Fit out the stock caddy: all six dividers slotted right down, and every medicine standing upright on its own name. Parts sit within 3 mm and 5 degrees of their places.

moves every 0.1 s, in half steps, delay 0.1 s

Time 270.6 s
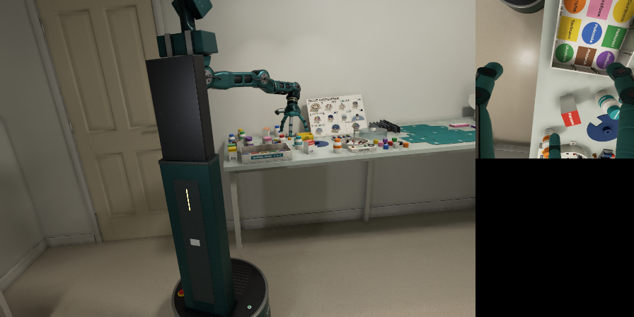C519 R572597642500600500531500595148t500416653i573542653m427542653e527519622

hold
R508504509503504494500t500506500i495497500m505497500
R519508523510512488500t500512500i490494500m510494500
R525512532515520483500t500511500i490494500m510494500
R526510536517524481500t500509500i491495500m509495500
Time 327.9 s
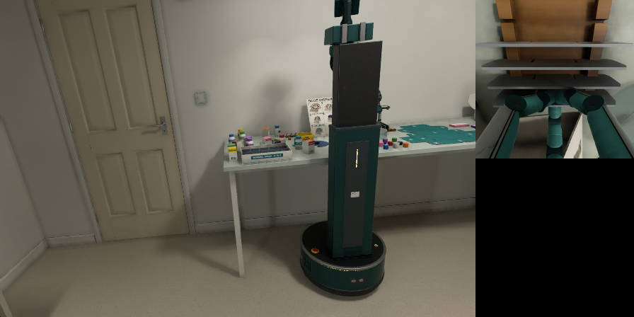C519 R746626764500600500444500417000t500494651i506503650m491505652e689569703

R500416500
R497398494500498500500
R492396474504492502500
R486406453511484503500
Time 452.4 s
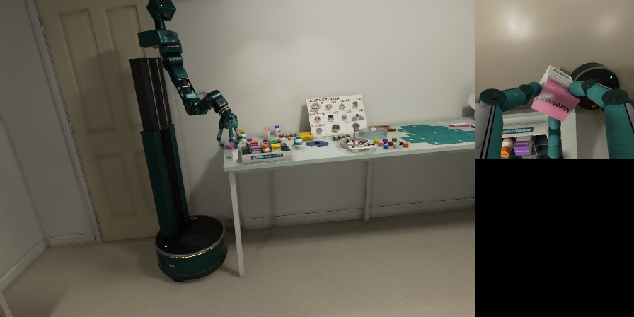C519 R488592580500600500415500553046t500470652i528516652m473516652e434549641

Ri485496495m515497495 B496500575
Ri485496495m515497495 B497500573
Ri485496495m515497495 B497500570
Ri485496495m516497495 B497500566
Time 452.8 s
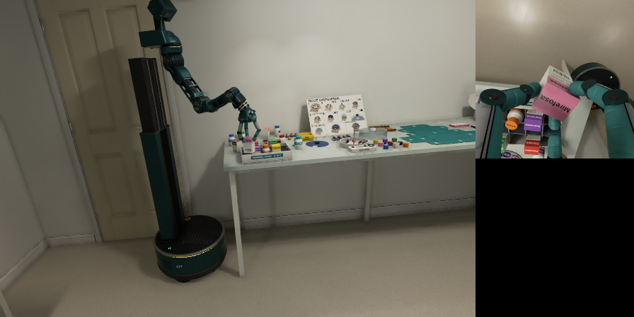C519 R509592606500600499406500533046t500470652i528516652m473516652e444549654

Ri485496495m516497495 B497500563
R499500499i485496495m516497495 B498500559
Ri485496495m515497495 B498500554
Ri485496495m515497495 B498500549
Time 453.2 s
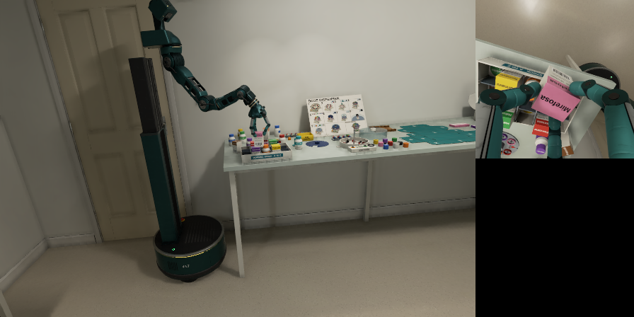C519 R523592631500600499401500515046t500470652i528516652m473516652e450549667

Ri485496495m516497495 B498500545
Ri485496495m516497495 B498500541
Ri485496495m515497495 B498501537
Ri485496495m515497495 B498501532
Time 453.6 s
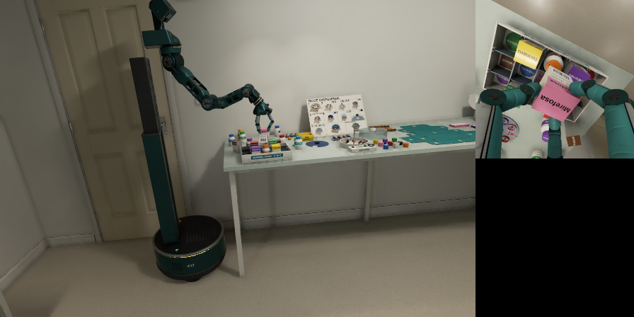C519 R530592651500600499400500502046t500470652i528516652m473516652e453549676

R499500499t500507497i485496495m516497495 B499501527
Ri485496495m516497495 B499501522
Ri485496495m515497495 B499501516
R500500497i485496495m515497496 B499501511
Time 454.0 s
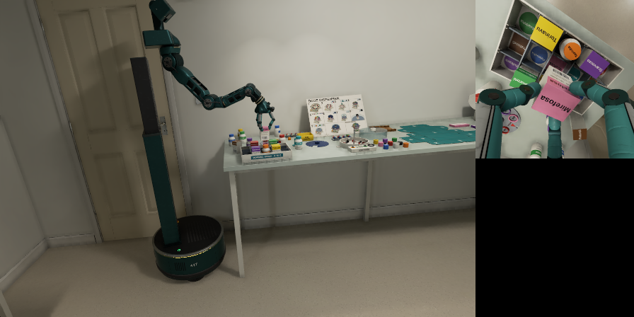C519 R532593662500600499400500494046t500470652i528516652m473516652e454549682

Ri485496495m515497496 B500501506
Rt500507498i484496495m516497495
Ri484495495m516497495
Ri484495495m516497495
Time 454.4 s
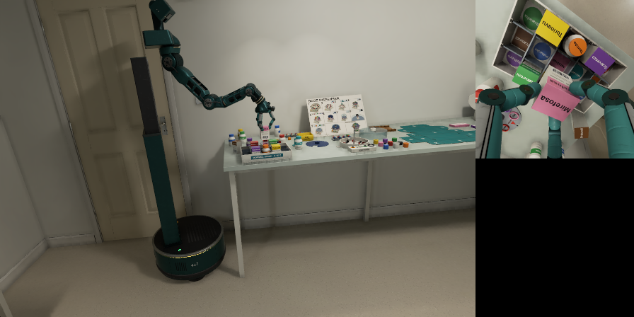C519 R533593664500600500400500493046t500470652i527516652m472516652e454549684

Ri484496495m516497495
Ri484496495m516497495
Ri484496495m516497495
Ri484496495m516497495
Ri484496495m516497495
Ri484496495m516497495
Ri484496495m516497495
R497508494i484496495m516497495 B500500500
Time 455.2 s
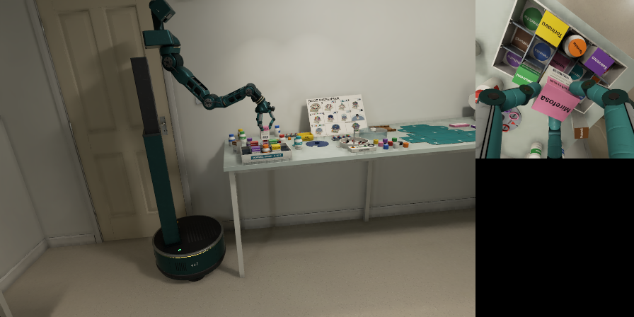C519 R533593664500600500400500493046t500470652i527516652m472516652e454549684

R495526483500504500500i484496495m516497495
R494542476500506500500i484496495m516497495
R496550482i484496495m516497495
R497544491i484496495m516497495
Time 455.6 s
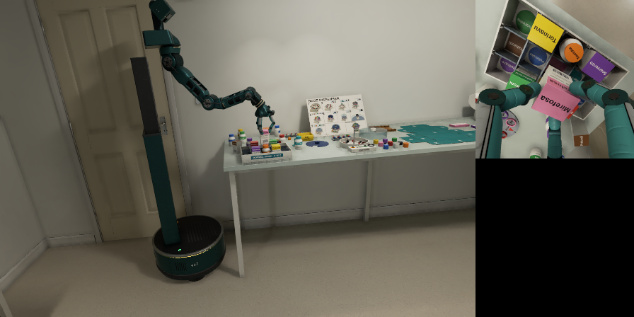C519 R532599660500600500400500495046t500470652i527516652m472516652e453550683

R497522497i484496495m516497495
Ri484496495m516497495
Ri484496495m516497495
Ri484496495m516497495
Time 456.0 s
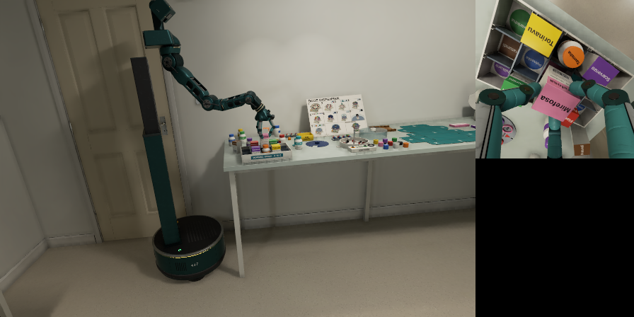C519 R532603660500600500400500496046t500470652i527516652m472516652e452550682

Ri484496495m516497495
R501502501i484496495m516497495
R501506501i484496495m516497495
R500514500i484496495m516497495
R499528501i484496495m516497495
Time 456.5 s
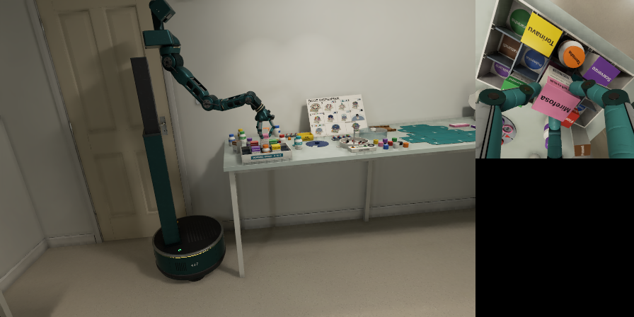C519 R532604660500600500400500496046t500470652i527516652m472516652e452550683

R499540501i484496495m516497495
R500546500i484496495m516497495
R500544500i484496495m516497495
R500536500500502500500i484496495m516497495
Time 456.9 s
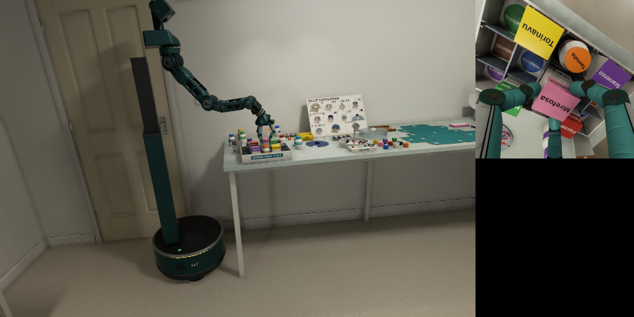C519 R532612660500600500400500495046t500470652i527516652m472516652e452550683

R500526500t500506498i487496496m512497496
R500514500t500502500i495499499m505499499
R500506500t500499500i501500500m499500500
Rt500499500
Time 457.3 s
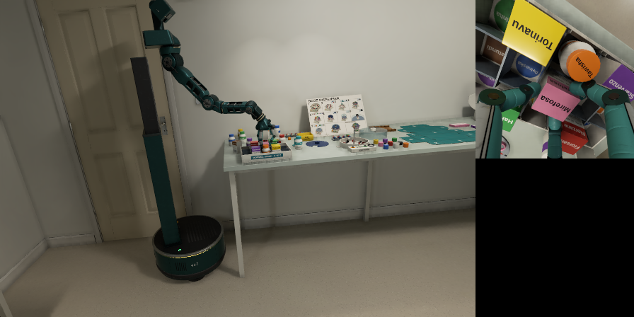C519 R532618660500600500400500496047t500470652i528516653m472516652e453550682

Rt500498500i501501500m499501500
Rt500498500i502501500m498501500
Rt500497500i503501500m498501500
Rm498501500
R499488501t500498500
R499466501t500498500
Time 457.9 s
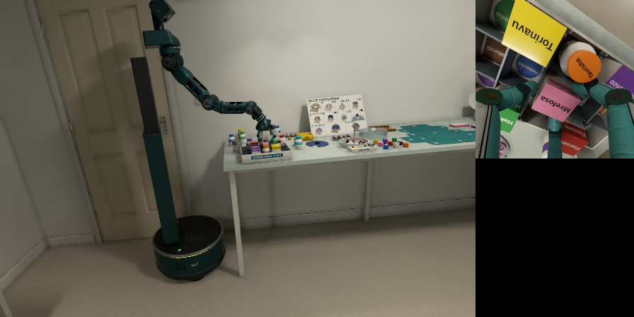C519 R532618660500600500400500496055t500466652i531518653m469518652e453550682

R497448508500498500500
R492442521500494500500
R486452544500490500500t500505500i495497500m504498500
R478470570500486500500t500505500
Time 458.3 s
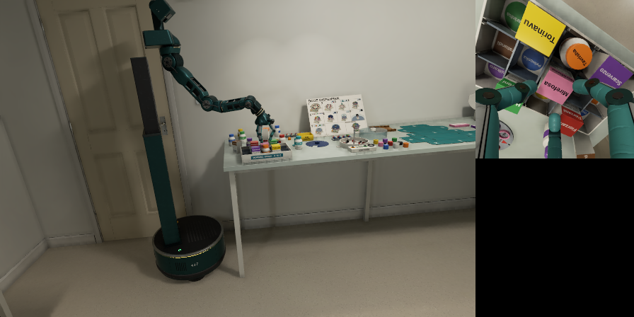C519 R531608662500600500400500494057t500464652i532518653m468518652e451552684

R474488591501482501500m504498500
R471500597501480501500t500503499i496497498m504498499
R471504600501478501500t500500501i499500500m501499500
R471506600500478500500t500499500
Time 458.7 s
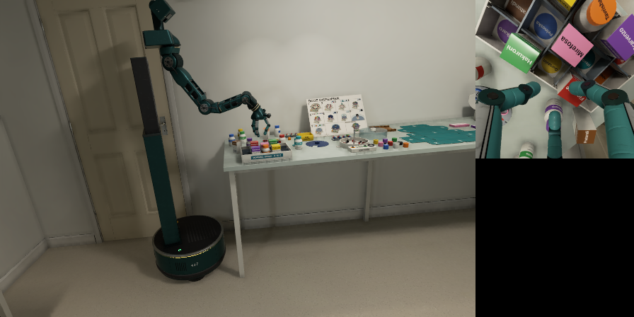C519 R525605679501600500402500482046t500469652i527515652m472516652e444558692

R469506598500478500500
R469506598501480501500
R471506600501480501500
R471506600501478501500
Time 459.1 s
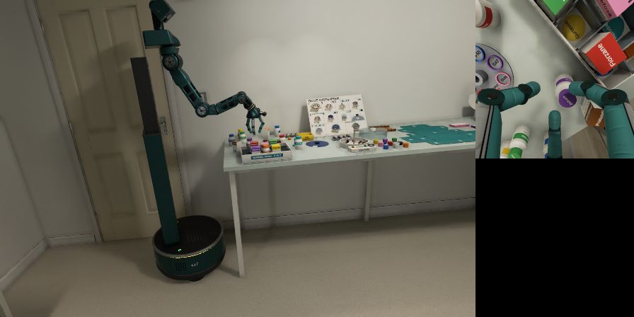C519 R518606701500600500406500466046t500468652i527516653m473516652e437563700

R469506598500478500500
R471504600500480500500
R471504600501480501500t500501500
R471506597501478501500
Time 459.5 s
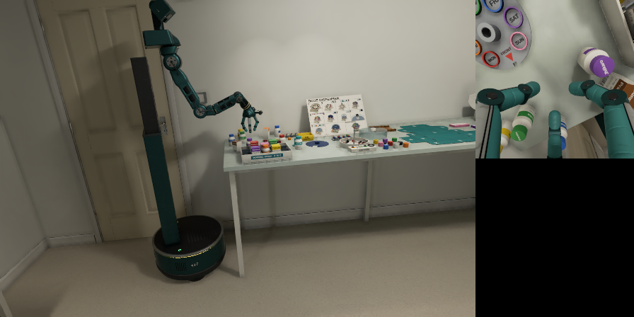C519 R511607722500600499412500452047t500468652i527516653m473516652e432565706

R469506598501478501500
R471504600501480499500
R471504600501480499500
R469506598501480501500
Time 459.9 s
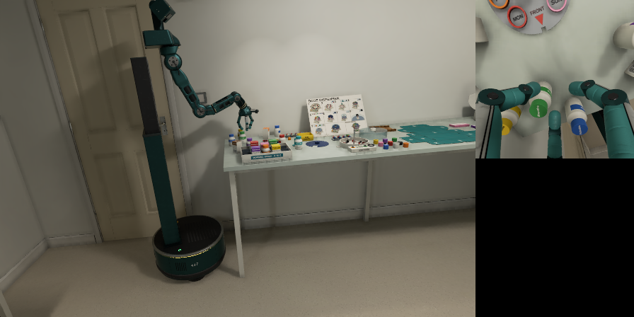C519 R505608744500600499421500438046t500469652i527516653m473516652e430565713

R471506600501478501500
R471504600500478500500
R472504590501482499500
R478504573503486500500
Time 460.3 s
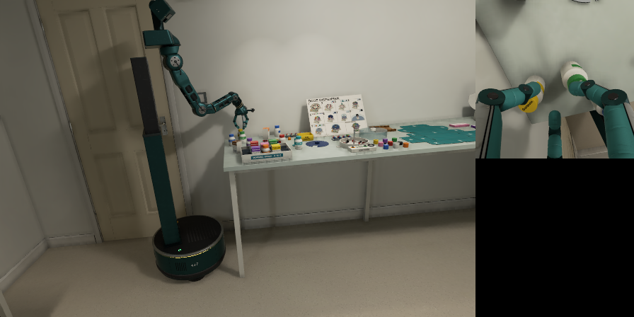C519 R498609765500600499432499427046t500469652i527516653m473516652e430564720

R486502549501490501500
R494500522
hold
hold
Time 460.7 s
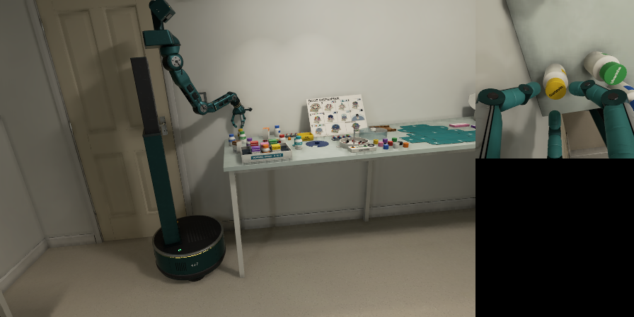C519 R494610777500600499438499422046t500469652i527516653m473516652e430563725

hold
R500498500500498500500
R499504499
R499514499
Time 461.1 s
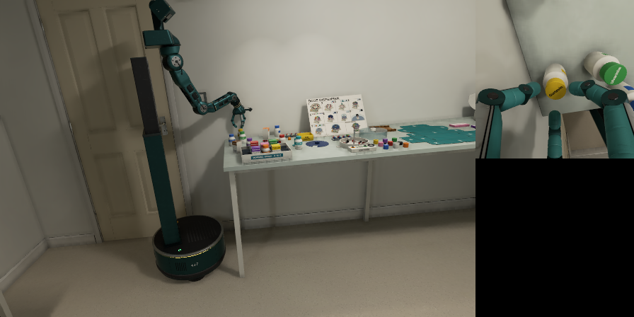C519 R494610776500600499438500421046t500469652i527516653m473516652e430563725

R497524497
R497526497
R499524499t500504500i495497500m504498500
R500516500
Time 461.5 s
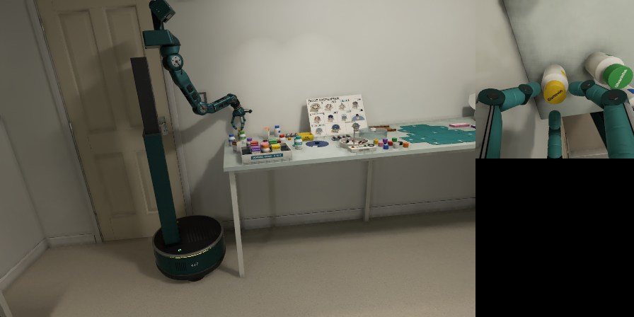C519 R493614776500600500438499421046t500469652i527516653m473516652e430563724

R500508500t500504500i495497499m504498500
Rt500504500i495497499m504498500
Rt500504500i495497500m504498500
Rt500504500m504498500
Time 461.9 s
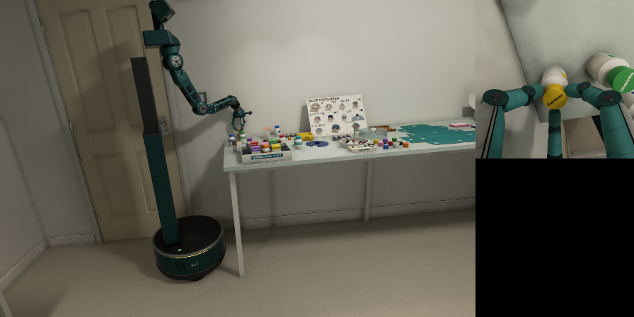C519 R493616776500600499438499421035t500474652i521512652m477513652e429563724

Rt500499500i501500500m504498500
Rt500501500i499499499m501500500
Rt500506498i492495497m506497498
R501490499t500510496i487493494m510494495
R501468499t500510496i487492494m511494494
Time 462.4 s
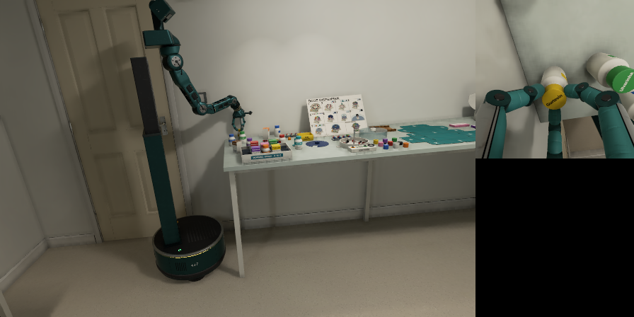C519 R493616776500600500438500421030t500476652i520511652m480512653e429563724

R504440493
R508416482500502500500m510494495
R511406468500504500500t500510496i486492494m512493495
R517410451500504500500t500511495i485491492m513492493
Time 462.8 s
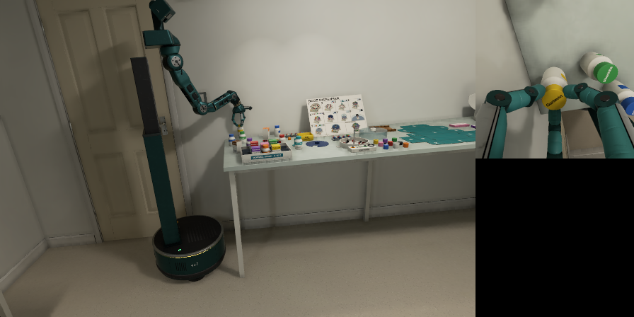C519 R494604774500600500438500421028t500477652i519511652m481511652e431563724

R523424434500504500500t500513495i483490492m515491493
R528442419500506500500
R532458409499506501500
R534472405499506501500i484490491
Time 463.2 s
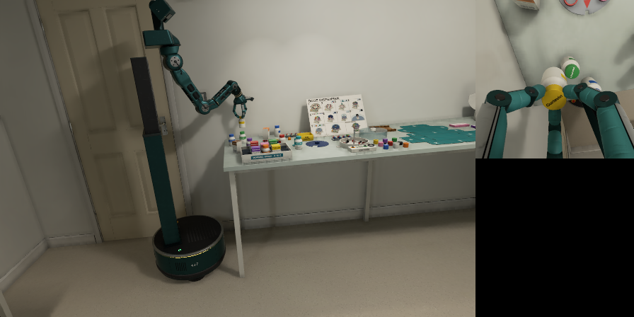C519 R499588761501600500435501424028t500477652i518511652m481511652e435562721

R535484400499508501500
R535494400500508500500
R535502400500506500500
R534508402499506501500
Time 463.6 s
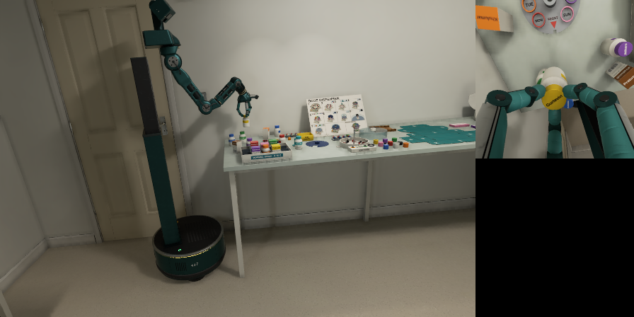C519 R507584740500600500431500427028t500477652i518511652m481511652e440561713

R534512402499508501500
R535514400499508499500t500511496i486491493m512493494
R535514400499508499500t500509496i489493494m510494495
R534514402500506500500i489493494
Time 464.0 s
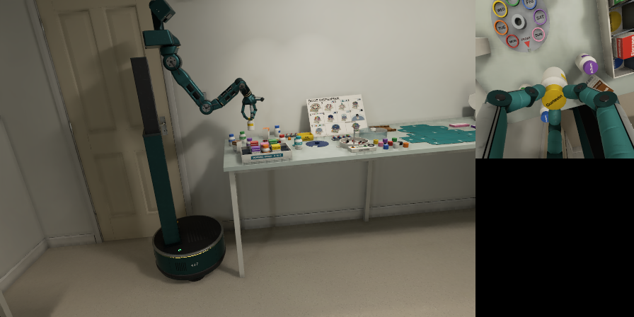C519 R515586718500600500427500431028t500477652i518511652m481511652e444559704

R534516402500506500500i488492494
R535516400499508499500i488492494
R535514400499508499500i488492494
R534514402500506500500t500511496i486491493m513493494
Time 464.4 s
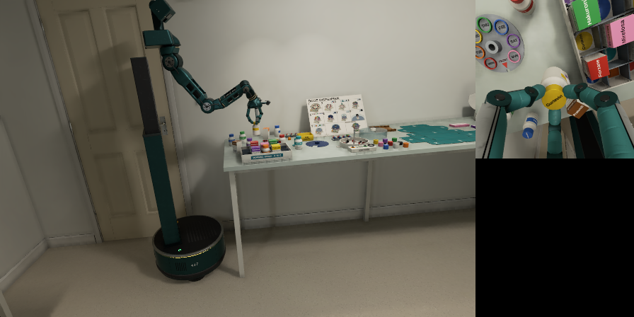C519 R523590697500600500424500435028t500477652i519511652m481511652e448556695

R531512410500506500500t500512495i485490492m514492493
R526510426499506499500i484489491m515491492
R517508451499504499500i484489491
R506502478t500513495i484489492
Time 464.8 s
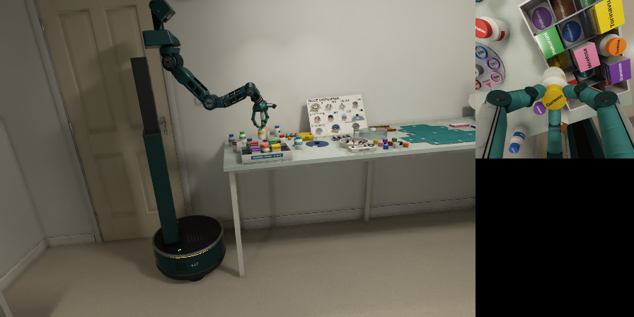C519 R530593677500600500421500439028t500477652i519511652m481511652e454550686

Rt500511495i486491493m512493494
Rt500509497i489492495m510494496
Ri489492495
Ri489492494
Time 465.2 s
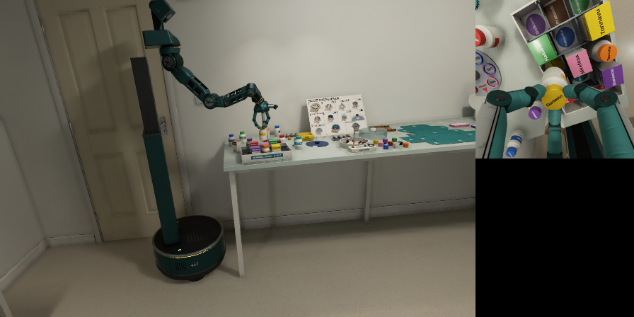C519 R531593675500600500421500439028t500477652i519511652m481511652e455548684

R500502500i489492494m510494495
R500516500t500509496i489492494
R500532500i489492494
R499540499i489492494
